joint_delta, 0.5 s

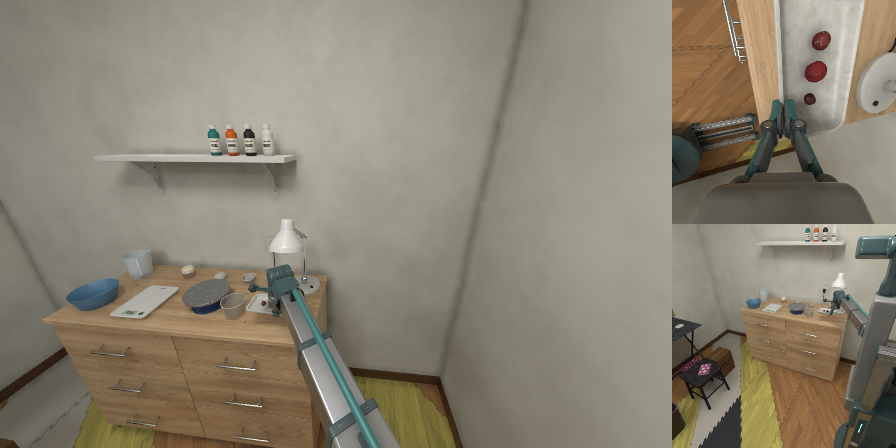R joints -36 100 137 137 1 -77 -54, 703 481 120, 31 24 -92, 95 -4 31, 2. Torso joints 527. Base. Camera 47 180 738, 93 10 -35, 11 -99 0

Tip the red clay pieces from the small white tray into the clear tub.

R444495544544403486663498
